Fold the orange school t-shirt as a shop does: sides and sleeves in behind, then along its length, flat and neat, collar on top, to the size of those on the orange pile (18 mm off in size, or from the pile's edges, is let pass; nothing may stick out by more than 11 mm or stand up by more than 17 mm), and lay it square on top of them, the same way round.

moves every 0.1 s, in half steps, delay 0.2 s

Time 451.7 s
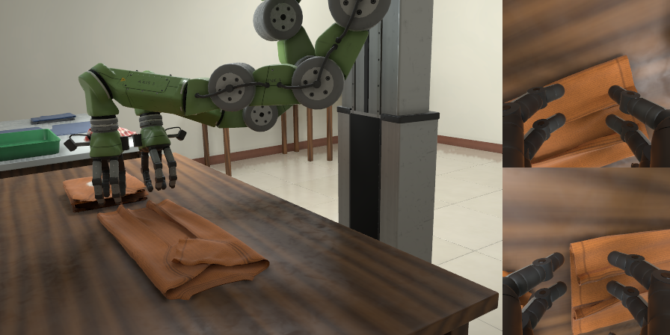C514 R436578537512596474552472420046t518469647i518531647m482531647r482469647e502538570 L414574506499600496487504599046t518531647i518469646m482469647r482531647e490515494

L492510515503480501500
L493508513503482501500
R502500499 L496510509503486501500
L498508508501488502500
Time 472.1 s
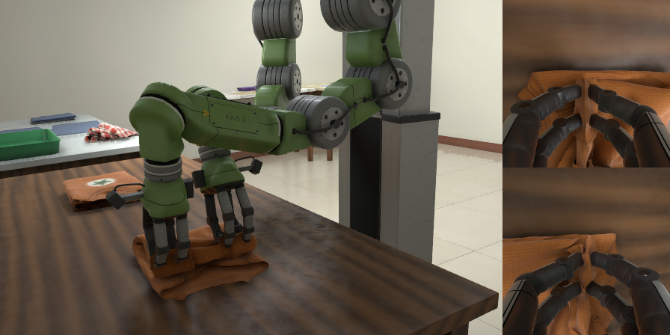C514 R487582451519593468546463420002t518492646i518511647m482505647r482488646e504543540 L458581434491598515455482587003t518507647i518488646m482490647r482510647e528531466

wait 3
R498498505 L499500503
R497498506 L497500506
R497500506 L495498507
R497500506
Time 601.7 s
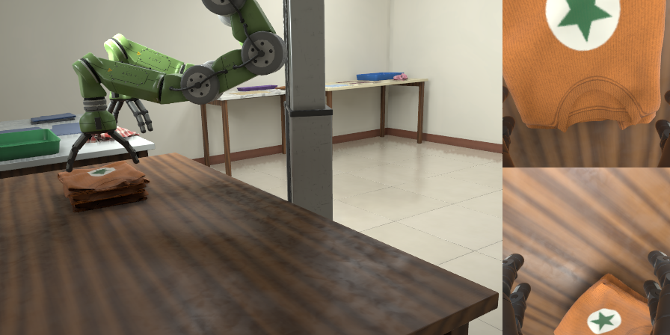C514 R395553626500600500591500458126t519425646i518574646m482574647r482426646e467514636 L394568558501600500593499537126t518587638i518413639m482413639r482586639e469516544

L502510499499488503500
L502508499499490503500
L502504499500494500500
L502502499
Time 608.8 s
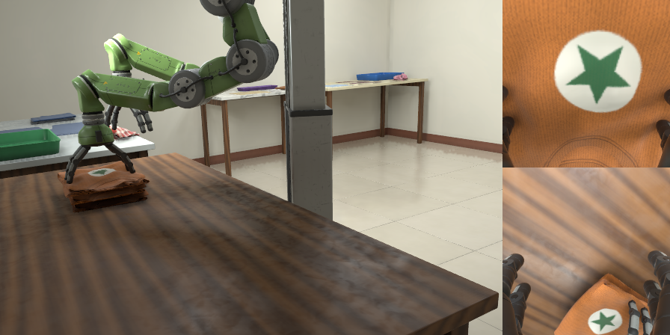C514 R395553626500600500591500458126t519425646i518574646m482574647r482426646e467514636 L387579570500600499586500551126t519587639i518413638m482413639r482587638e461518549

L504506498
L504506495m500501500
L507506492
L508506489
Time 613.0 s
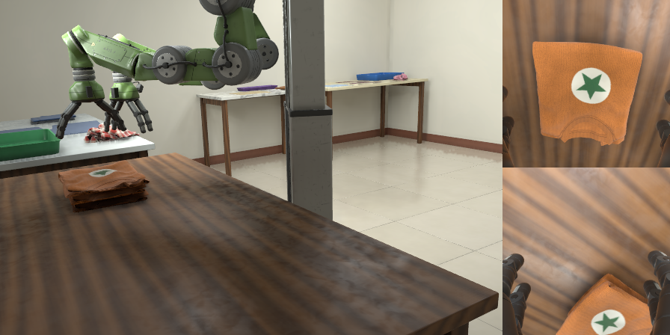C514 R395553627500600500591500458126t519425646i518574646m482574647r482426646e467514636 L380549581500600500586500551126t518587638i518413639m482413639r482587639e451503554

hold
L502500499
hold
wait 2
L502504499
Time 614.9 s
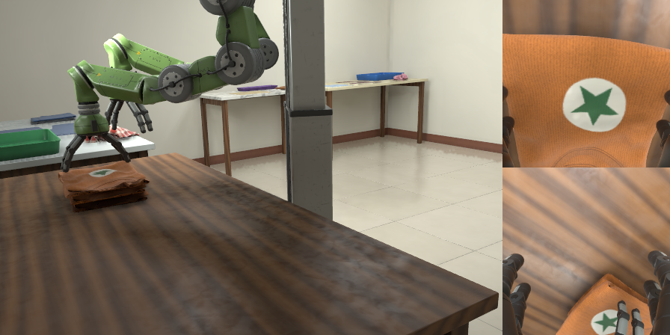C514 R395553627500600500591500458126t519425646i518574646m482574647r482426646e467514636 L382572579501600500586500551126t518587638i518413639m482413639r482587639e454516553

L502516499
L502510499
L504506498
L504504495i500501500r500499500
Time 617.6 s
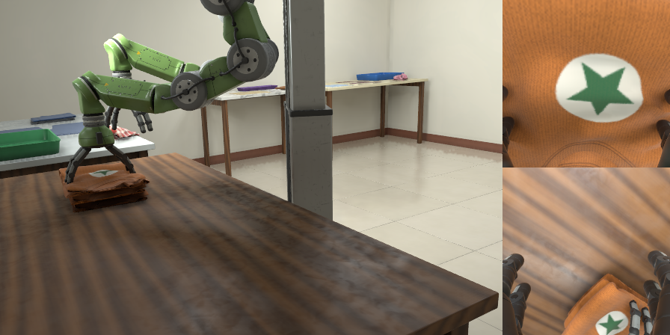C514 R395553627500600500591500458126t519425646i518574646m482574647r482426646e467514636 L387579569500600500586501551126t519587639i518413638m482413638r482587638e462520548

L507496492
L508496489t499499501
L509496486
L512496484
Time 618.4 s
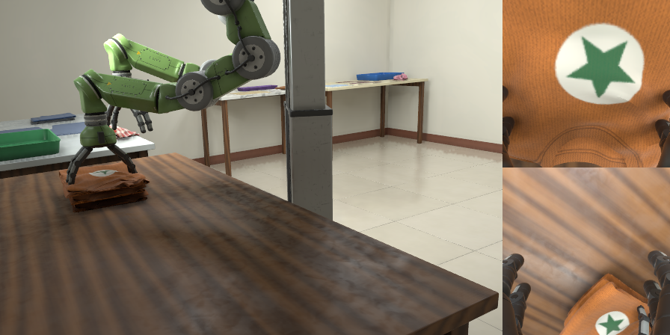C514 R395553627500600500591500458126t519425646i518574646m482574647r482426646e467514636 L390578564500600499586501551126t517586639i518413638m482413638r482586639e465520546

L511500483
L512500484
L510496485
L510492488
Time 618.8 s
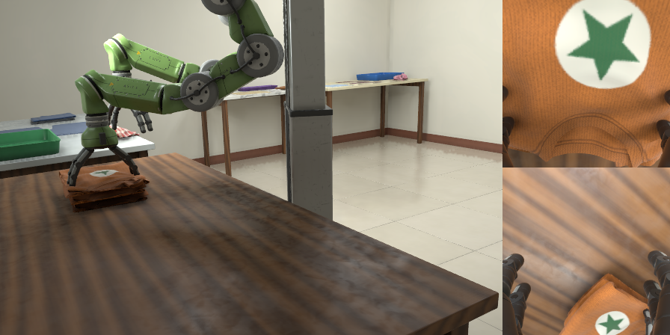C514 R395553627500600500591500458126t519425646i518574646m482574647r482426646e467514636 L393579560500600499586501551126t518587638i518413638m482413638r482587638e468520545

L506486490
L505482493
L504478495
L504474498
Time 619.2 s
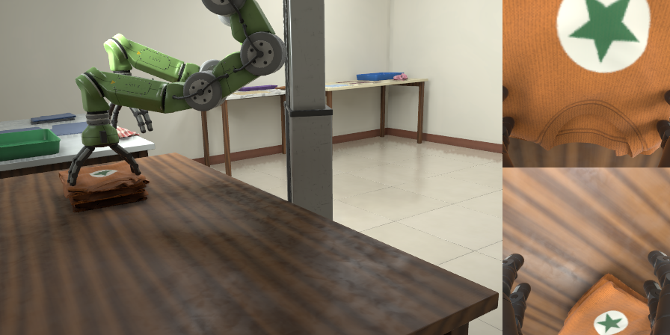C514 R395553626500600500591500458126t519425646i518574646m482574647r482426646e467514636 L394577558499600499586501551126t518587638i518413638m482413638r482587638e470520544

L504478498
hold
hold
hold
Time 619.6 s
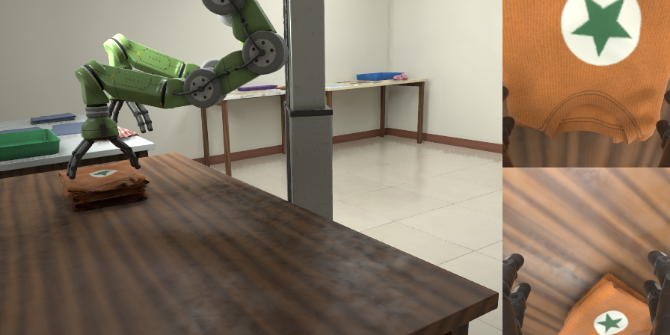C514 R395553627500600500591500458126t519425646i518574646m482574647r482426646e467514636 L394572557499600499586501551126t518587638i518413638m482413638r482587638e470518544

hold
hold
L501500502
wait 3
L501496502
L499492507
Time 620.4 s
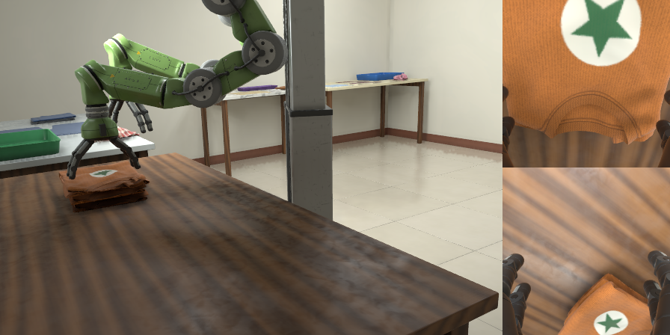C514 R395553627500600500591500458126t519425646i518574646m482574647r482426646e467514636 L394572557500600499586501551126t518587638i518413638m482413638r482587638e470518544

L494488514500502500500
L490484519
L486480525500502500500
L485478531
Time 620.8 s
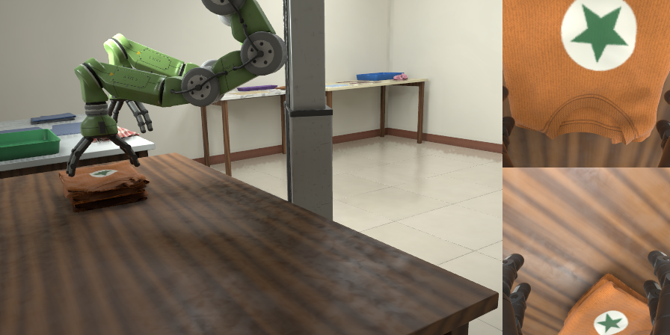C514 R395553626500600500591500458126t519425646i518574646m482574647r482426646e467514636 L393571559500600499586501550126t518587638i518413638m482413638r482587638e469517544

L480478535501502502500
L479478536501504502500
L479480541500504500500e468490517
L479482541e465492519
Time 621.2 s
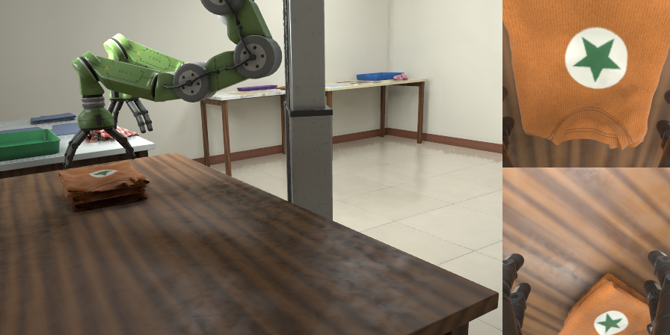C514 R395553627500600500591500458126t519425646i518574646m482574647r482426646e467514636 L389566566499600499587501549126t518587638i518413638m482413638r482587638e464514547

L479486541500504500500
L478488539
L479492536501502502500
L484496534501502502500
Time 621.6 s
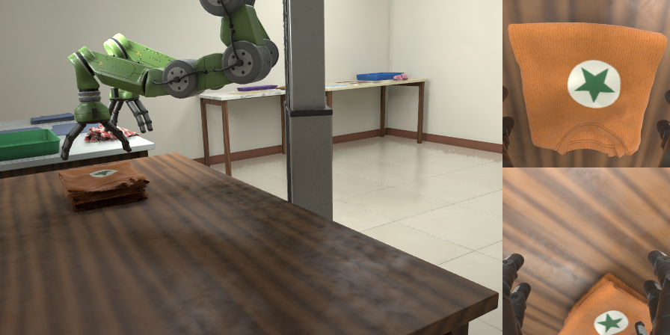C514 R394553627500600500591500458126t519425646i518574646m482574647r482426646e467514636 L384563574500600499588501547126t518587638i518413638m482413638r482587638e457512551

L486498528
L489498522503502501500
L494498514
L498498508
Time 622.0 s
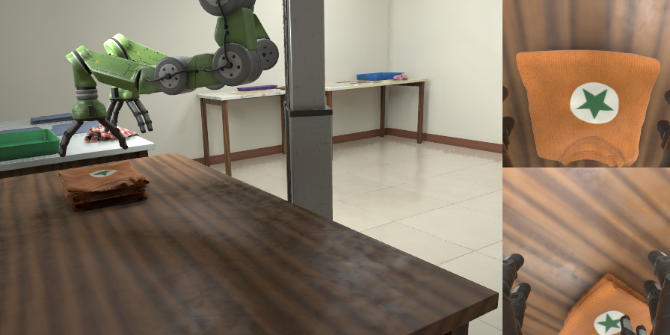C514 R395553627500600500591500458126t519425646i518574646m482574647r482426646e467514636 L380562582500600499589501545126t518587638i518413638m482413638r482587638e452510555

L497498504
hold
L502500499
hold
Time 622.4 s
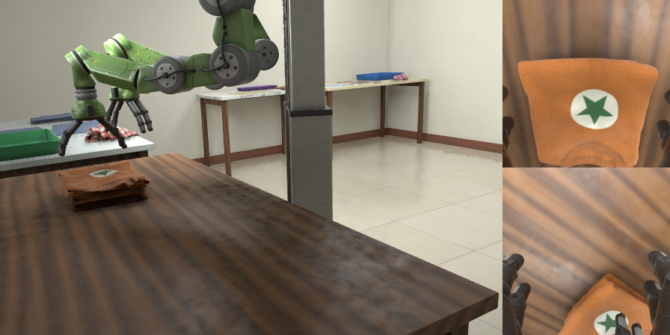C514 R395553627500600500591500458126t519425646i518574646m482574647r482426646e467514636 L378562584500600500589501545126t518587638i518413638m482413638r482587638e450510556

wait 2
L503502501
L503506501497500499500
L502514499
L501520502497500499500
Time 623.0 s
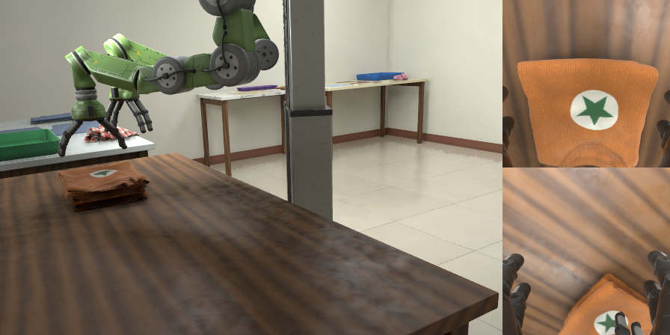C514 R395553627500600500591500458126t519425646i518574646m482574647r482426646e467514636 L379563584500600500589501545126t518587638i518413638m482413638r482587638e450510556

L501524502497500499500
L501530502496500497500
L501534502496500497500
L499534503496500500500
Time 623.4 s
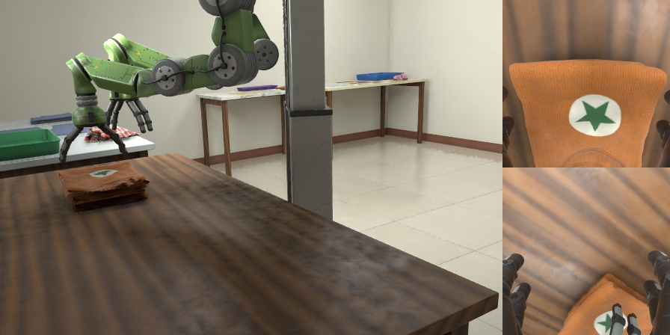C514 R395553627500600500591500458126t519425646i518574646m482574647r482426646e467514636 L378568585501600497589501545126t518587638i518413638m482413638r482587638e449511556

L500532504496500500500
L502532504497502499500
L501528502497502499500
L502522499497500499500
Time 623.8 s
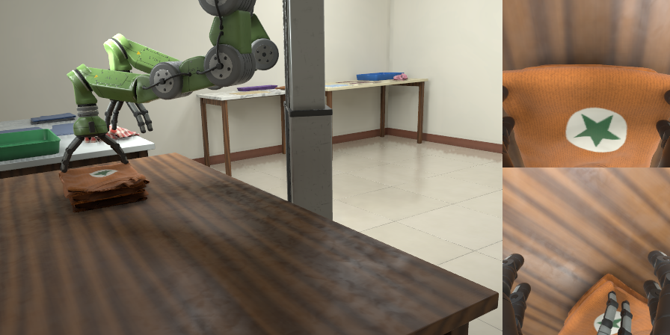C514 R395553627500600500591500458126t519425646i518574646m482574647r482426646e467514636 L378576585503600494589501545126t518587638i518413639m482413638r482587638e448513558

L502514499
L502510499498500501500
hold
Lt500499501
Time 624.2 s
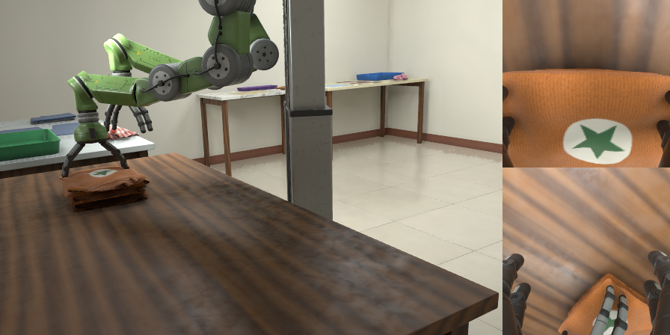C514 R395553627500600500591500458126t519425646i518574646m482574647r482426646e467514636 L378580586503600492590501544126t518588638i518413638m482413638r482587638e446514559

hold
Lr500499501
L504506500t500498502
Li500499500
Lt501498502
L504506498
Lt501498501i500501500r500499501
hold
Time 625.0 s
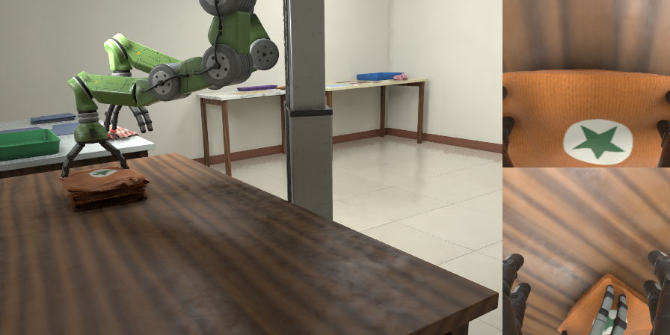C514 R395553627500600500591500458126t519425646i518574646m482574647r482426646e467514636 L378580586503600492590500544126t518588639i518412638m482413638r482587638e446514559

L504500498
L504494498t500497501i500501501r500498501
L504484498501498502500
L504474498504498503500t500498501
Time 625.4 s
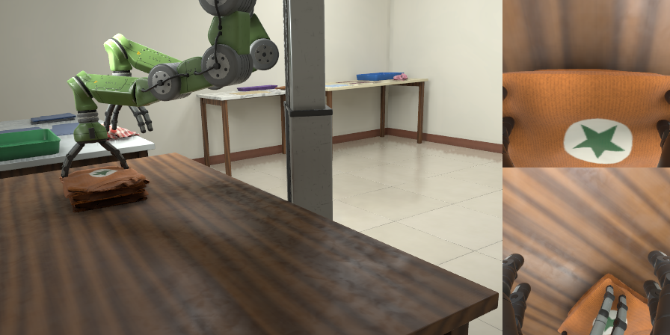C514 R395553627500600500591500458126t519425646i518574646m482574647r482426646e467514636 L378579586504600492590500544126t519587639i518412638m482413638r482587639e446514559

L504464498505500504500r500500499
L504458498505500504500t500501499
Re497498499 L503456496504500503500t500502499r500501499e504494495
L503458496505500502500
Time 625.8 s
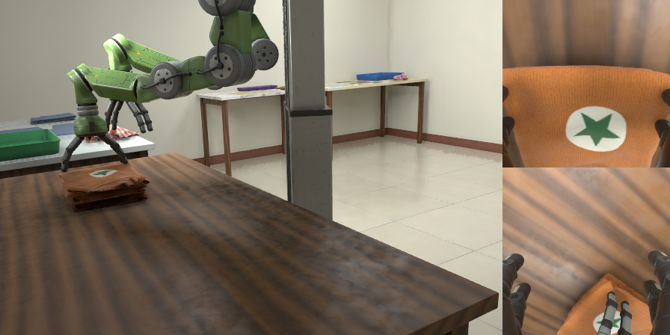C514 R395553627500600500591500458126t519425646i518574646m482574647r482426646e467514637 L378573586501600495590501545126t519585640i518413639m482413638r482586639e448513558

L503462496
L504470495503500501500
L504478495
L503486496
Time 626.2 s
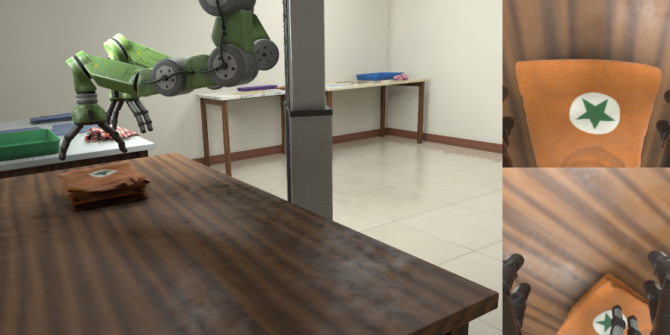C514 R395553627500600500591500458126t519425646i518574646m482574647r482426646e467514636 L378566585500600498589501545126t519587639i518413639m482413638r482587638e449511556

L502494499502500499500
L502496499
hold
hold
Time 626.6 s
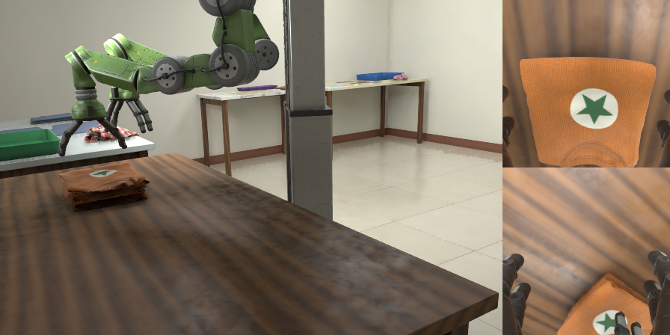C514 R395553627500600500591500458126t519425646i518574646m482574647r482426646e467514636 L379562585500600500590500545126t519587639i518413639m482413638r482587638e450510556

L502500499t500497502i500504502m500502501r500499501
L502502499t500491506i500509506m500508506r500494505
L503502501498500501500t500488507i500512507m500511507r500490507
L501502502t500489506i500512506m500511507r500489507
L501504502t500491503i500513503m500513504r500487505
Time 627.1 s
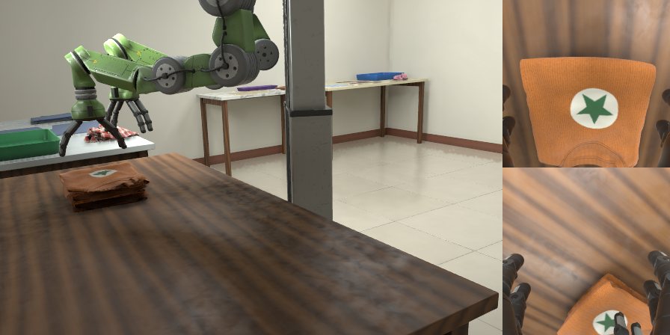C514 R395553627500600500591500458126t519425646i518574646m482574647r482426646e467514636 L379563584500600500589500545126t519584641i518416641m482415640r482586639e450510556

L501506502499500498500t500494501i500511501m500512502r500487502
L501508502497500499500t500496500i500512500m500511500r500489501
L501508502497500499500t500497500i500511500m500511500r500488500
L502510504497500499500t500495500i500505500m500510500r500490500
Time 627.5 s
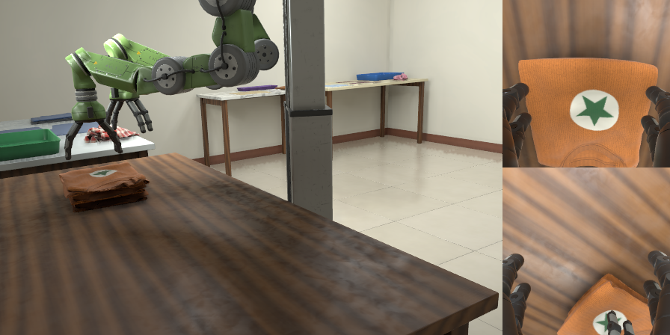C514 R395553627500600500591500458126t519425646i518574646m482574647r482426646e467514636 L378564585500600498589501545122t519571647i518432647m482431647r482570647e449510556

L502510504497500499500t500491500i500505500m500505500r500495500
L501510502497500499500t500490500m500503500r500496500
L501510502497500499500t500500501i500505501m500504501r500495501
L501510502497500499500t500498501i500511501m500512501r500488501
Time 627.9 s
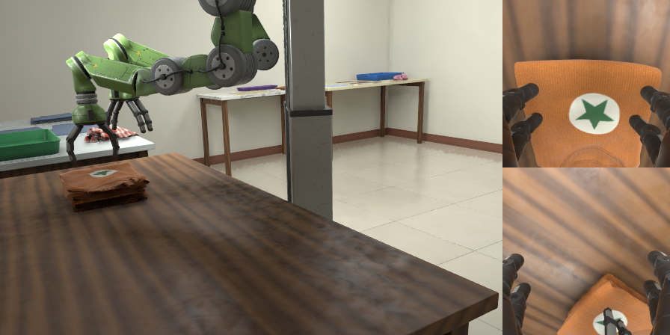C514 R395553627500600500591500458126t519425646i518574646m482574647r482426646e467514636 L378566585501600496589501545107t519564647i518441647m482442647r482558647e448510557

L501510502497500499500t500498500i500499500m500501500r500499500
L501510502497500499500t500496499i500498499
L502508504t500497499i500495499m500494499r500506499
L504508503499500498500
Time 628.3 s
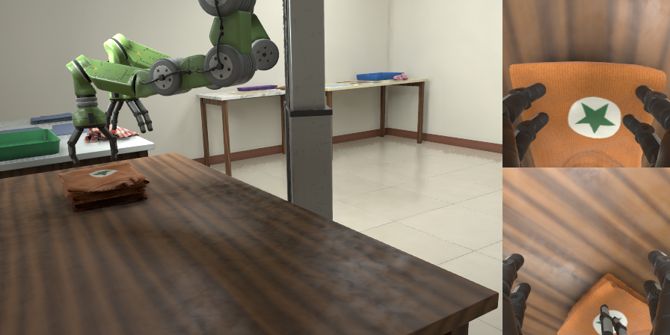C514 R395553627500600500591500458126t519425646i518574646m482574647r482426646e467514636 L378569586502600494589501545094t519559648i518449647m482450647r482551647e447511558

L503508501497500499500i500499500
L500504500
L500502500
L503502501500500500500
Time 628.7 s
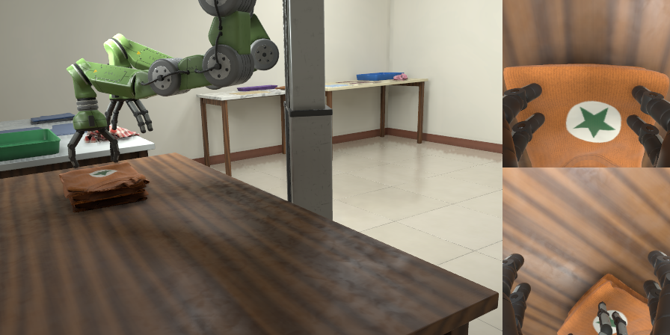C514 R395553627500600500591500458126t519425646i518574646m482574647r482426646e467514636 L378571587503600492589501545096t519556647i518444646m482444647r482556646e446511559

L503502501
hold
hold
hold
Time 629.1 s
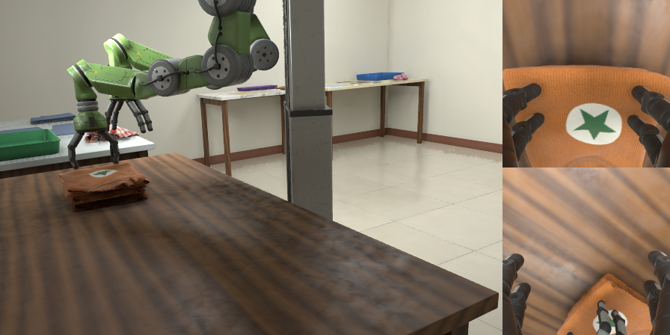C514 R395553627500600500591500458126t519425646i518574646m482574647r482426646e467514636 L378572587503600492589501545096t519556647i518444646m482444647r482556646e446511559

L502502499
L502508499
L502514499
L502518499
L502520499
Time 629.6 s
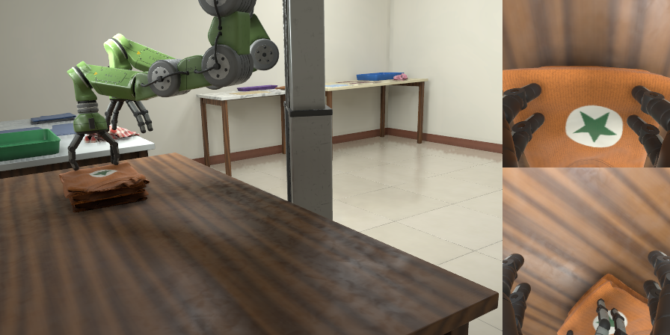C514 R395553627500600500591500458126t519425646i518574646m482574647r482426646e467514636 L378573587503600492589501545096t519556647i518444646m482444647r482556646e446512560

L502520499
L502514499
L502510499
L504508498
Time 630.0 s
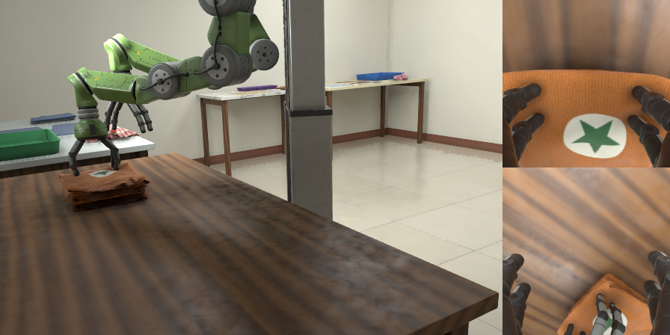C514 R395553627500600500591500458126t519425646i518574646m482574647r482426646e467514636 L378577587503600492589501545096t518556647i518444646m482444647r482556646e446513560

hold
hold
hold
Li500499500
hold
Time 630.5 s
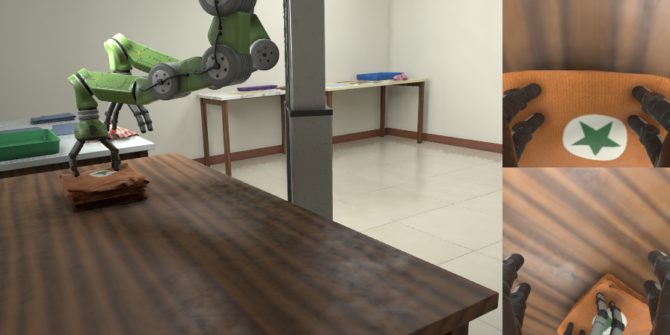C514 R395553627500600500591500458126t519425646i518574646m482574647r482426646e467514636 L378578587503600492589500545096t518557646i518444646m482444647r482557646e446514559

Lr500499500
hold
Lr500499500
L504500498r500499501
L504494498
L504484498501500502500
L504472498504500503500
L503462496504500503500
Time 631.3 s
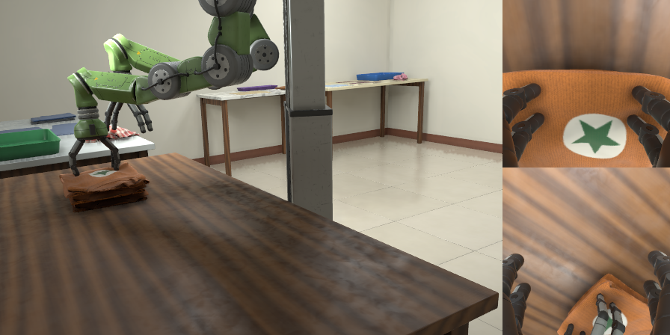C514 R394553627500600500591500458126t519425646i518574646m482574647r482426646e467514636 L378577587503600492589501545097t518556647i518444646m482444647r482556647e446513559

L503460494504500503500r500501499
L503460494505500502500
L502460492505500502500
L502466492504500503500
